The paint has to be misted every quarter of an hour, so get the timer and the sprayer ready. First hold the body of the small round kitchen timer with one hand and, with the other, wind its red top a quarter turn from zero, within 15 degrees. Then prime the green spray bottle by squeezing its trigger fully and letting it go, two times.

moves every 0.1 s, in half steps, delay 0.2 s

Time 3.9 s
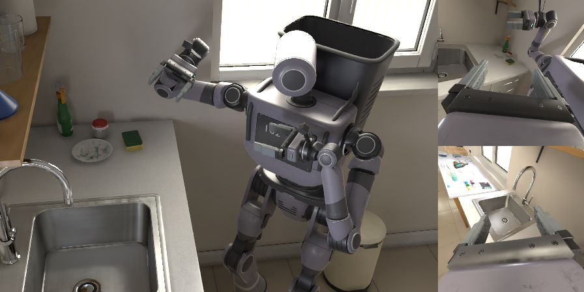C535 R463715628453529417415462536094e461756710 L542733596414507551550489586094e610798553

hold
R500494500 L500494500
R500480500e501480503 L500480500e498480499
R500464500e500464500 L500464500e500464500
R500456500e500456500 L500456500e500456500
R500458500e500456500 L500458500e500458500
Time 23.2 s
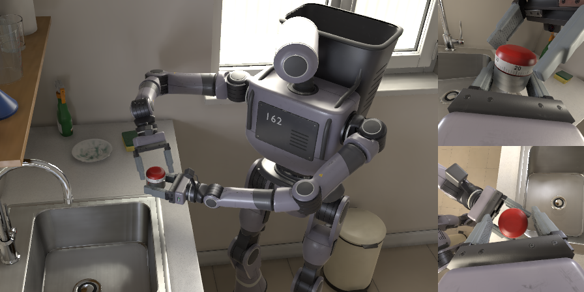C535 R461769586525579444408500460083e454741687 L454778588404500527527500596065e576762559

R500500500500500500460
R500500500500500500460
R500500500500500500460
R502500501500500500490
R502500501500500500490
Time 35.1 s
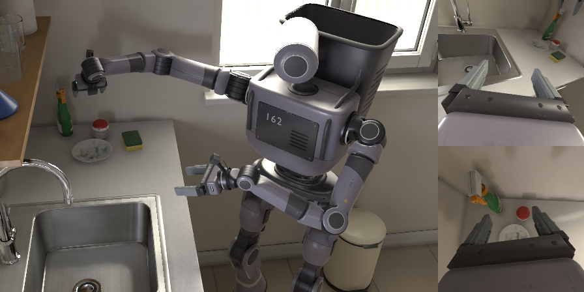C535 R387746683471574561590500543086e456723696 L481770581408530526527500596094e597781554

R418484516505474504500
R439514523503484503500
R467534522502494501500
R486526516
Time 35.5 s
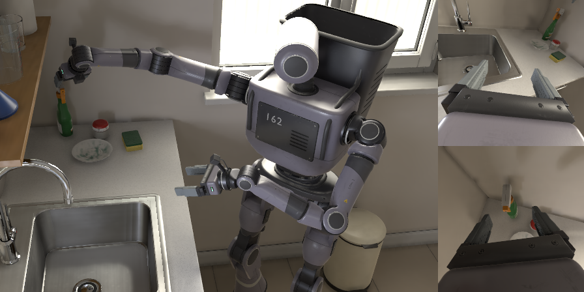C535 R373740685459571557582500558086e456720689 L481770581408530525527500596094e597781554

hold
R500502500
hold
L500500500
hold
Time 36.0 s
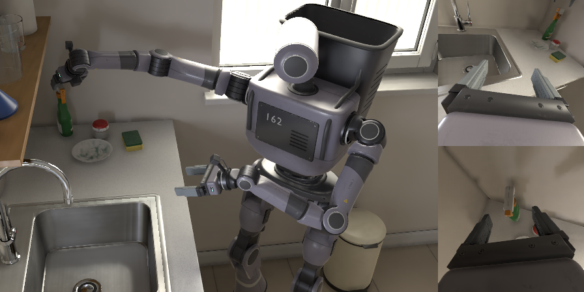C535 R370744688459571557581500559086e455722689 L481770581408530525527500596094e597781554

R494506504500500500484
R486518514
R477532524
R469544534500502500500
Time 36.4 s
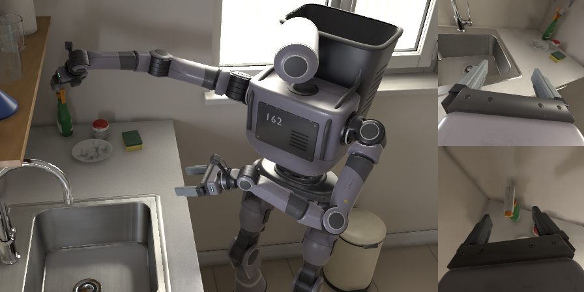C535 R369745689459571557581500559086e455722689 L481770581408530525527500596094e597781554

R469544534
R476536526
R484528520
R488522517
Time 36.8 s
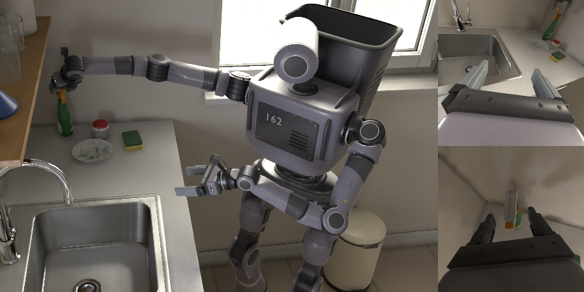C535 R363755696459571558581499558070e454725684 L481770581408531525527500596094e597781554

R492516512
hold
hold
hold
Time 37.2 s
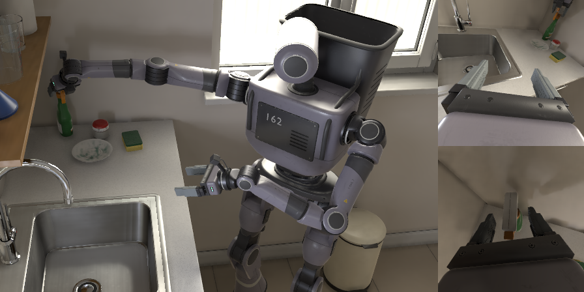C535 R361758699459571558581500558070e454727683 L481770581408531525527500596094e597781554

R500500500499500502460 L500500500500500500492
R500500500500500500460
R500500500500500500460
R499500497500500500460
R500500500500500500463
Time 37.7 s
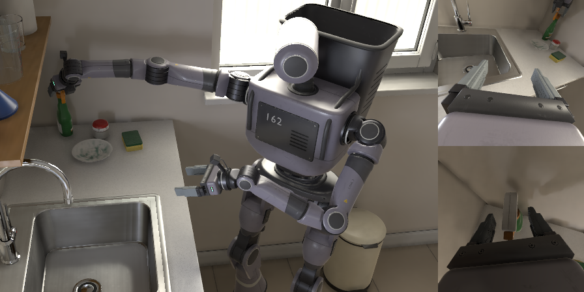C535 R361758699459571557581500558052e454727684 L481770581408531525527500596086e597781554

hold
hold
hold
hold
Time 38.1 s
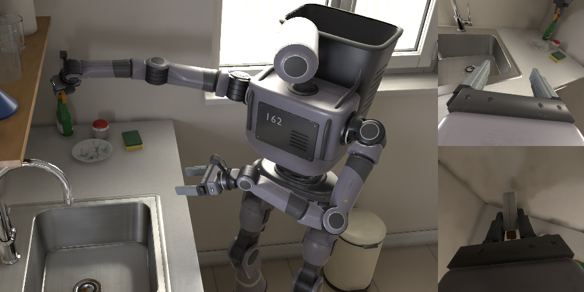C535 R361758699459571557581500558029e454727684 L481770581408530525527500596086e597781554

hold
R504488495 L501496498500502500500
R516470484 L504490495501508503500
R530446470502498501500 L510480489502514505500
R543426456501494503500 L518472485504518508500
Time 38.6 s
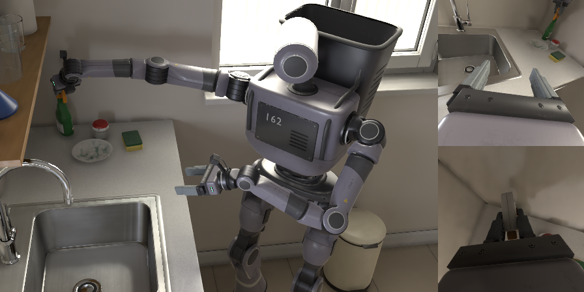C535 R362757698459571557581500558028e454727684 L481769581409530527528500596086e597781554

R547430440501486503500 L519466483504522508500
R547448425501478503500 L517464483506524508500
R544468416500470500500 L517462481505524510500
R544478412500466500500 L520462479505524510500
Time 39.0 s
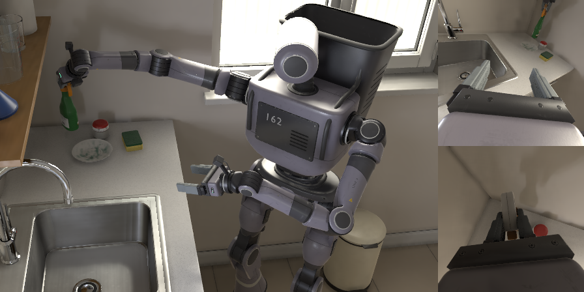C535 R371744687455571554576500564028e456723692 L484763577412525541542499591086e599777549

R542484411501464503500e505496517 L519462481505524510500
R542486411501464503500 L519462483507524511500
R542486411500464500500 L509468493505522510500
R544486410500462500500 L491480507504520508500
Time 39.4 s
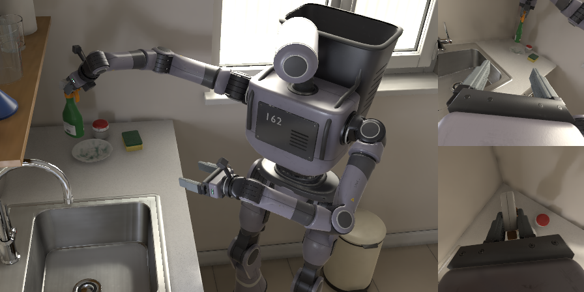C535 R380740668442571541557500582028e457723697 L488755573419516557557499582086e599775548

R548488413501462503500 L478492520504516506500
R551490416501464503500 L477504524
R557490416500464500500 L483508517
R563490418500464500500
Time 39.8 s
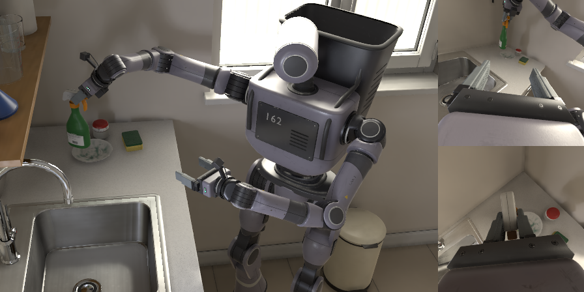C535 R389739648433571523532500595028e457722697 L485751575427510568568500573086e592772550

R570494421499464502500e501490496
R573496424499464502500 L500500500
R578496428502464501500
R583500432502466501500
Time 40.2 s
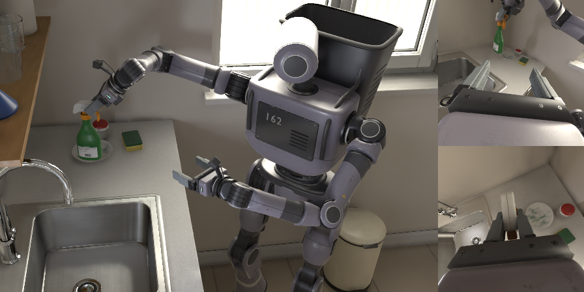C535 R406738628430571501502501600028e457720695 L484752577427510568568500573086e591773552

R586502435499468502500
R590504438499468502500
R592504443499468502500e500486483
R593506448500470500500e501482479
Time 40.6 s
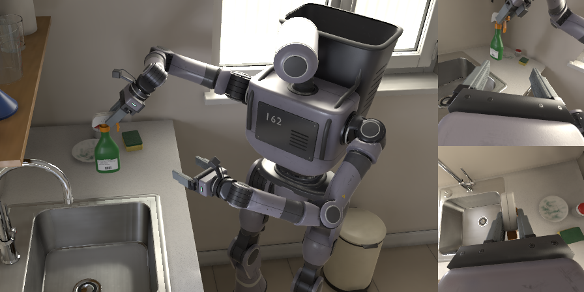C535 R425739613432571483476500597028e456719691 L484752577427510568568500573086e590772552

R594504448500470500500e499484472
R594506448499470502500e499486466
R594506448499470502500e501482462
R594506448500470500500e503480456
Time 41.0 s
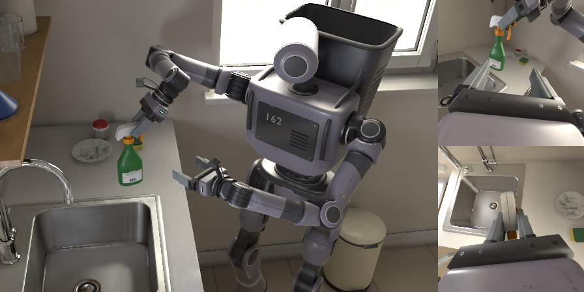C535 R445740601438571467454500589028e456716685 L484752577427510568568500573086e590772552

R594506448499470502500
R596508451499470502500
R584504455500474500500
R568502464500478500500
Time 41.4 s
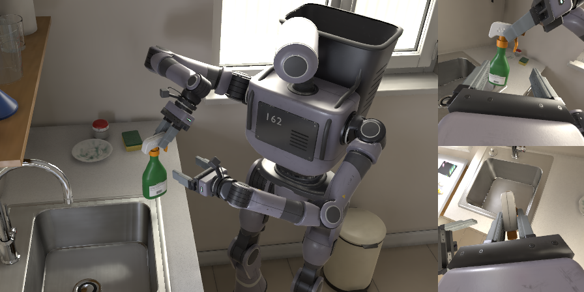C535 R464742591445571456437500578028e456713677 L484752577427510567568500573086e590772552

R544502477499486502500
R518498491
R503496499
hold
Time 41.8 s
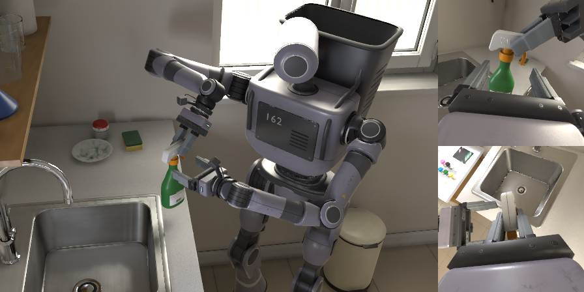C535 R477743584452571449427500568028e458711668 L484752577427510568568500573086e590772552

hold
hold
L502500501
L504500501
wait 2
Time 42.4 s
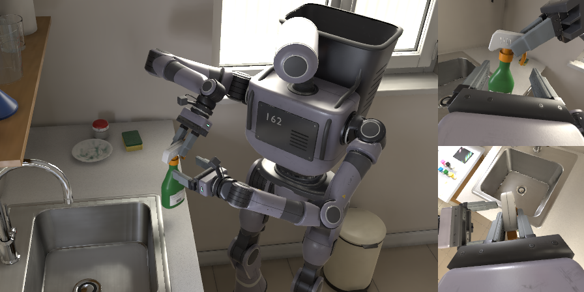C535 R476743584452571449427500568028e458711668 L484752577427510568568500573086e591772552

L500498500
hold
R502496501 L499498502
L486498510
R502496501497498501500 L470498519
L464500525
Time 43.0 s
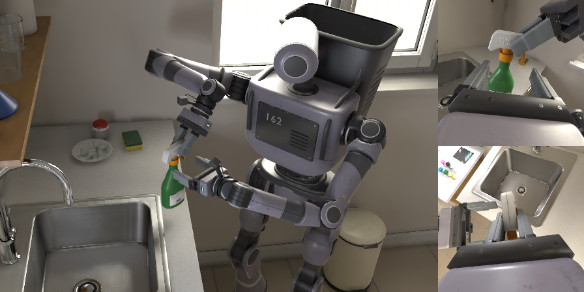C535 R476743584452571449427500568028e458711668 L484752577427510567568500573086e590772552

L464502530
L470502525
L478502520
L490502511
